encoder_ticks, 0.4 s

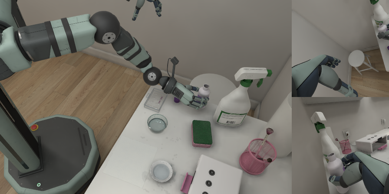R joints 98 -2 8 70 57 30 117, 681 -327 829, 92 -7 -39, -5 -100 4, 35, tips 14 15 104, 17 62 105, 4 63 105, -11 61 102. L joints 132 -4 62 78 63 -10 -6, 561 -38 1016, 0 0 -100, -100 0 0, 81, tips 13 10 103, 18 -89 104, 3 -89 105, -11 -90 102. Torso joints 661. Camera 274 -786 1497, 23 60 -77, 94 -34 2
3165,2023,2144,2846,2696,2389,3378,35,14,15,104,17,62,105,4,63,105,-11,61,102,3546,1999,2758,2938,2770,1936,1977,81,13,10,103,18,-89,104,3,-89,105,-11,-90,102,661

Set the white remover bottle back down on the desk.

3114,2014,2142,2779,2692,2384,3367,20,15,38,98,17,49,102,3,56,103,-10,58,101,3546,1999,2758,2938,2770,1935,1977,81,13,10,103,18,-89,104,3,-89,105,-11,-90,102,661
